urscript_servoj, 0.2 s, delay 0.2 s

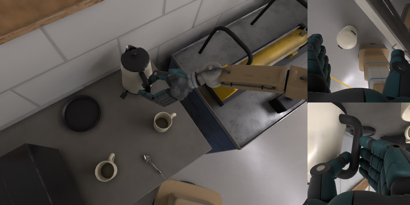R joints -33 85 92 -6 22 -12, 462 -601 181, 83 26 -50, -31 95 -1, 17, tips 0 -31 181, 43 12 184, 14 12 184, -14 12 183, -43 12 183. L joints 51 14 60 16 -108 98, 653 241 127, 0 0 -100, 0 -100 0, 156, tips 0 97 180, 43 -93 183, 14 -93 183, -14 -93 183, -43 -93 183. Torso joints 647. Camera 414 -317 932, 2 -31 -95, -97 -22 5
servoj([-0.5689, 1.4849, 1.6009, -0.0990, 0.3917, -0.2071]) # right
rq_move(227) # right
set_thumb([0.000, -0.031, 0.181]) # right
set_index([0.043, 0.012, 0.184]) # right
set_middle([0.014, 0.012, 0.184]) # right
set_ring([-0.014, 0.012, 0.183]) # right
set_little([-0.043, 0.012, 0.183]) # right
servoj([0.8817, 0.2440, 1.0421, 0.2787, -1.8923, 1.7081]) # left
rq_move(0) # left
set_thumb([0.000, 0.097, 0.180]) # left
set_index([0.043, -0.093, 0.183]) # left
set_middle([0.014, -0.093, 0.183]) # left
set_ring([-0.014, -0.093, 0.183]) # left
set_little([-0.043, -0.093, 0.183]) # left
set_torso([0.647])

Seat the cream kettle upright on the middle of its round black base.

servoj([-0.4608, 1.4088, 1.6327, -0.3983, 0.3708, -0.0549]) # right
rq_move(252) # right
set_thumb([0.000, -0.003, 0.170]) # right
set_index([0.043, 0.001, 0.179]) # right
set_middle([0.014, 0.001, 0.179]) # right
set_ring([-0.014, 0.001, 0.179]) # right
set_little([-0.043, 0.001, 0.179]) # right
servoj([0.8813, 0.2446, 1.0409, 0.2793, -1.8908, 1.7075]) # left
